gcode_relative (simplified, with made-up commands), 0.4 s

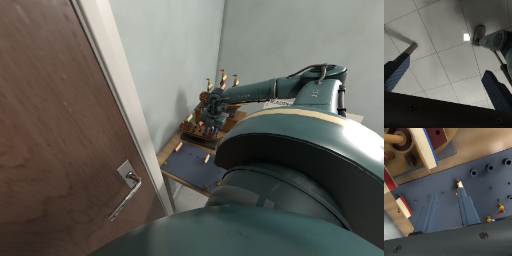R 325 -484 165, 3 0 -100, -99 -15 -3, 28. L 76 426 76, -1 1 -100, -1 -100 -1, 110. Base. Head -49 41. Camera 85 -63 623, 49 -57 -66, -75 -66 0

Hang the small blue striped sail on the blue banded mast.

T1 G91 G1 X-22.5 Y47.5 Z-71.5 A0.0 B-0.2 C4.4 S28.2
